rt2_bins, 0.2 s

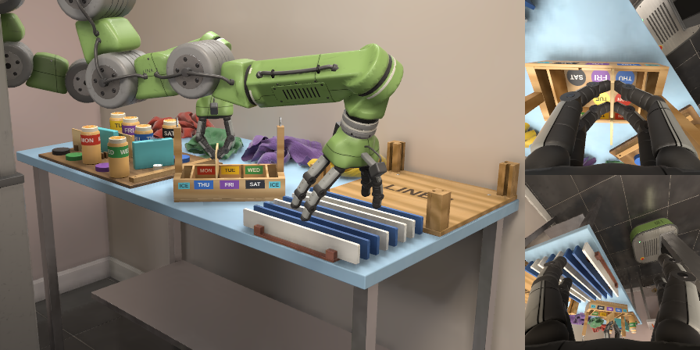R 289 -607 156, 11 33 -94, -95 31 0, 126, tips 18 -74 147, 18 74 147, -18 74 147, -18 -74 147. L 482 -66 118, -1 -4 -100, -72 69 -2, 0, tips 18 7 146, 18 -8 146, -18 -8 146, -18 7 146. Base. Camera -622 -1323 532, 68 68 -27, 70 -71 0

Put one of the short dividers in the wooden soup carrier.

0 128 128 128 128 128 128 0 128 128 128 128 128 128 128 128 128 128 128 128 126 126 126 131 125 128 255 128 128 128 128 128 128 128 128 128 128 128 128 128 128 128
